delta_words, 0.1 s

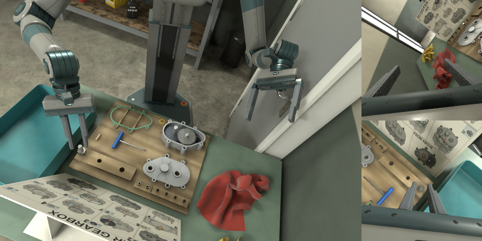R -220 659 353, 11 90 -42, -97 0 -25, 30. L 374 489 413, -28 36 -89, -57 68 46, 128. Base. Camera 757, 14 79 59, 98 -18 0

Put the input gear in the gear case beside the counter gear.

R right 1 down 23 tipaway 0 L right 0 tipaway 0 B500500500
